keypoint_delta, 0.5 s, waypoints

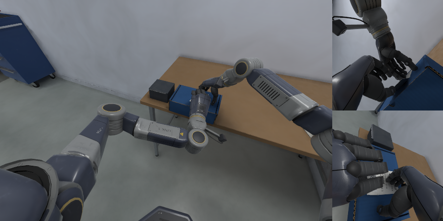R 201 418 496, 0 100 0, -58 0 82, 63, tips 15 7 124, 21 85 126, 4 86 125, -13 87 122, -27 89 109. L 154 397 457, 3 51 86, -32 82 -48, 23, tips 15 -28 124, 21 -65 125, 4 -66 125, -13 -66 121, -28 -68 109. Base. Head 13 45. Camera 1310, 0 71 70, 100 0 0

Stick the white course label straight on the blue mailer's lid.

R499511503507497489501503496t500500500i501506499m500503501r500500500 L493499488499503497502496501t501500500i500501500m500500500r500500500l500500500 B500500500 E499500
